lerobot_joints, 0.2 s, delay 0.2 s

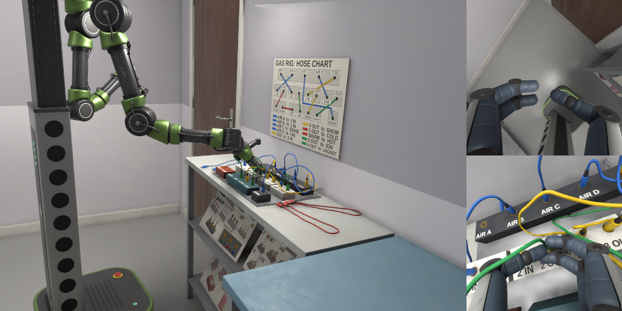R joints 31 8 78 62 -66 49, 622 -408 907, 68 -14 -72, -35 -93 -15, 0, tips 0 -5 127, 12 10 132, -12 -1 127. L joints 26 -14 140 27 -109 100, 357 342 1058, 11 33 -94, 48 -84 -24, 16, tips 0 17 130, 12 -16 131, -12 -16 130. Torso joints 744. Base. Camera -301 -1566 1334, 54 80 -24, 83 -55 3
{"right_j1.pos": 31.3, "right_j2.pos": 8.2, "right_j3.pos": 77.6, "right_j4.pos": 61.8, "right_j5.pos": -65.5, "right_j6.pos": 48.8, "right_grip.pos": 0, "right_thumb_x.pos": 0.0, "right_thumb_y.pos": -4.6, "right_thumb_z.pos": 126.8, "right_index_x.pos": 11.5, "right_index_y.pos": 9.5, "right_index_z.pos": 131.9, "right_middle_x.pos": -11.5, "right_middle_y.pos": -1.1, "right_middle_z.pos": 127.2, "left_j1.pos": 25.7, "left_j2.pos": -14.2, "left_j3.pos": 140.4, "left_j4.pos": 27.1, "left_j5.pos": -109.4, "left_j6.pos": 100.2, "left_grip.pos": 13, "left_thumb_x.pos": 0.0, "left_thumb_y.pos": 17.1, "left_thumb_z.pos": 129.8, "left_index_x.pos": 11.5, "left_index_y.pos": -16.0, "left_index_z.pos": 130.7, "left_middle_x.pos": -11.5, "left_middle_y.pos": -16.1, "left_middle_z.pos": 130.5, "t1.pos": 743.8, "forward.pos": 0.0, "left.pos": 0.0, "turn_left.pos": 0.0}

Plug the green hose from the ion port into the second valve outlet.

{"right_j1.pos": 31.6, "right_j2.pos": 8.9, "right_j3.pos": 75.3, "right_j4.pos": 62.0, "right_j5.pos": -65.2, "right_j6.pos": 47.8, "right_grip.pos": 0, "right_thumb_x.pos": 0.0, "right_thumb_y.pos": 11.7, "right_thumb_z.pos": 115.5, "right_index_x.pos": 11.5, "right_index_y.pos": -9.4, "right_index_z.pos": 119.9, "right_middle_x.pos": -11.5, "right_middle_y.pos": -9.0, "right_middle_z.pos": 121.9, "left_j1.pos": 25.3, "left_j2.pos": -14.0, "left_j3.pos": 140.4, "left_j4.pos": 26.9, "left_j5.pos": -109.4, "left_j6.pos": 100.6, "left_grip.pos": 13, "left_thumb_x.pos": 0.0, "left_thumb_y.pos": 17.6, "left_thumb_z.pos": 130.0, "left_index_x.pos": 11.5, "left_index_y.pos": -15.5, "left_index_z.pos": 131.1, "left_middle_x.pos": -11.5, "left_middle_y.pos": -15.3, "left_middle_z.pos": 130.9, "t1.pos": 743.1, "forward.pos": 0.0, "left.pos": 0.0, "turn_left.pos": 0.0}
